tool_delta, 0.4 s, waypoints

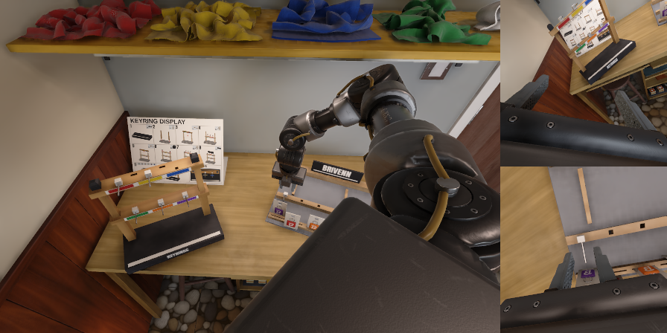R 141 715 590, 7 98 19, 94 0 -35, 33. L -304 559 27, -12 30 95, 71 69 -13, 110. Base. Head -45 46. Camera 826, 0 72 70, 100 0 0

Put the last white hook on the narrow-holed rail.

R505495569500501502500 L500500500500500500500 B500500500 E500500
